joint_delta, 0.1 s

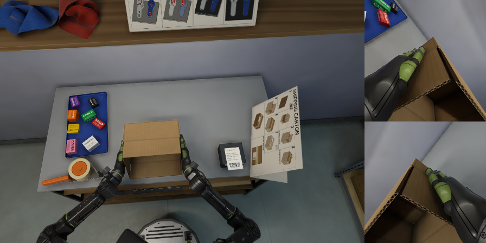R joints 15 36 -35 120 8 -39 129, 510 -77 141, 45 88 -15, 84 -48 -27, 29, tips 54 105 74, 27 144 97, 5 154 102, -18 145 97, -40 124 85. L joints 23 42 -46 120 -1 -40 147, 513 71 148, 46 -88 -13, -83 -48 28, 30, tips 54 -104 74, 26 -144 96, 4 -154 101, -18 -146 96, -40 -124 85. Torso joints 458. Base. Camera 122 -106 1237, 44 -4 -90, -7 -100 1

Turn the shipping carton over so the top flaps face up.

R598517477511650358499501t501499501i500499500m500499500r501500500l500500500 L612521463510705394466501t501501501i501498495m501502502r500501501l500501500 B500500500
